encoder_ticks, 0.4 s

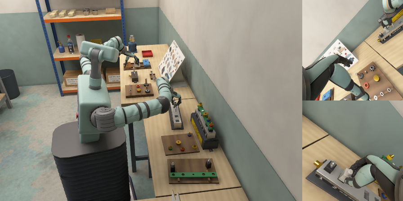R joints 100 14 -78 71 87 -103 133, 577 94 85, -1 10 -99, 94 -34 -5, 14, tips 13 25 105, 18 55 106, 4 49 104. L joints -26 85 71 127 126 -104 60, 351 423 265, 0 0 -100, -100 0 0, 81, tips 13 10 103, 18 -89 104, 3 -90 105. Torso joints 194. Base. Camera 57 -1152 1002, 22 80 -55, 96 -28 -1
3188,2212,1164,2851,3040,878,3565,14,13,25,105,18,55,106,4,49,104,1747,3015,2857,3489,3481,869,2733,81,13,10,103,18,-89,104,3,-90,105,194,0,0,2048

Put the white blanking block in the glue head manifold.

3184,2209,1162,2848,3034,883,3563,1,15,30,104,17,48,104,4,51,105,1747,3015,2855,3488,3480,870,2732,81,13,10,103,18,-89,104,3,-90,105,194,0,0,2048
